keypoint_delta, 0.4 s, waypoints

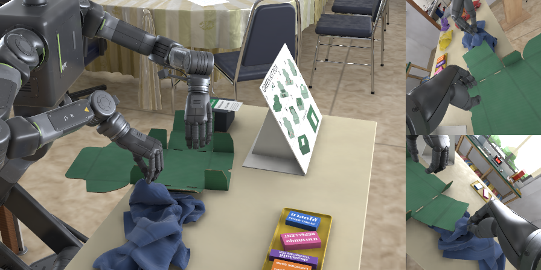R -134 737 1221, 7 100 -1, 100 -7 -5, 0, tips 18 40 125, 23 54 127, 3 48 125, -12 47 122, -28 49 109. L -30 750 1429, 0 100 8, 4 -8 100, 27, tips 15 -26 124, 21 -68 125, 4 -68 126, -12 -69 122, -28 -70 110. Base. Camera 869, 0 46 89, 100 0 0

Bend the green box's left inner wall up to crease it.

R500501500500499500500499500t504542474i495471486m501489493r500501500 L483503344506494519499502511t500501500i500500500m500500499r500500500l500500500 B500500500
